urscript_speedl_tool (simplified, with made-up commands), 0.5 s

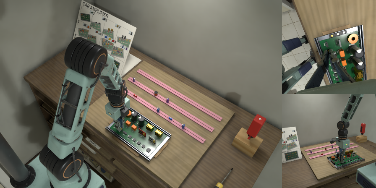R -103 1107 726, 0 100 0, 64 0 77, 4. Base. Camera 1170, 0 77 64, 100 0 0

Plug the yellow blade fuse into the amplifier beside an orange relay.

speedl(in_tool([0.001, -0.001, 0.001, 0.00, 0.00, 0.00]), a=5)
rq_move(254)
set_base([0.000, 0.000, 0.000])
